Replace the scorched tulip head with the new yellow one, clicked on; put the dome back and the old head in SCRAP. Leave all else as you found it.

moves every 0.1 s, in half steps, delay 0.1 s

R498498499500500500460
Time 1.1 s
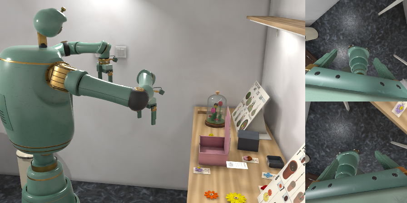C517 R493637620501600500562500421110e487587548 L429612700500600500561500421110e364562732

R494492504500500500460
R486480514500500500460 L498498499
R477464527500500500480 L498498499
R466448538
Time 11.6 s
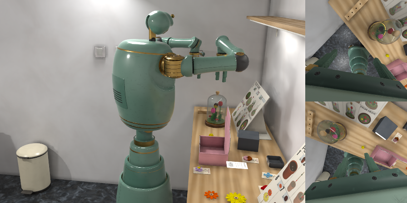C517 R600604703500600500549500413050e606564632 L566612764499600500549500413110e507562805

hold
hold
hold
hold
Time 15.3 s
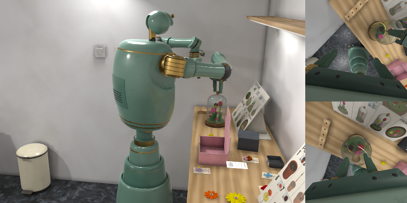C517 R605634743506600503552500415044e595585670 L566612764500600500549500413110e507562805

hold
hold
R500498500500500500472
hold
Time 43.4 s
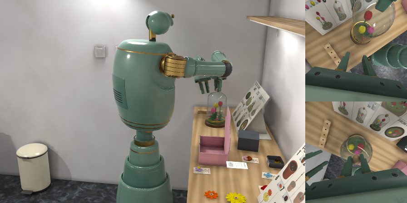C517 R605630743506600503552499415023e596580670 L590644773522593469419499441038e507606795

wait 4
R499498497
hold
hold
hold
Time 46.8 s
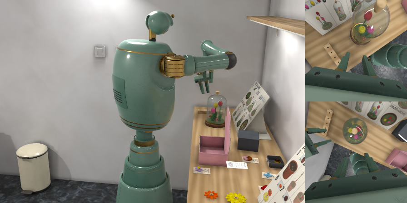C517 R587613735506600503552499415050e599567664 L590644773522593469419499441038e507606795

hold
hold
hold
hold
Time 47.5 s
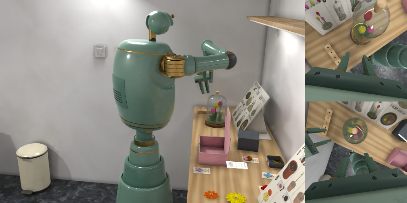C517 R587613736506600503552499415050e599567664 L590644773522593469419499441038e507606795

done
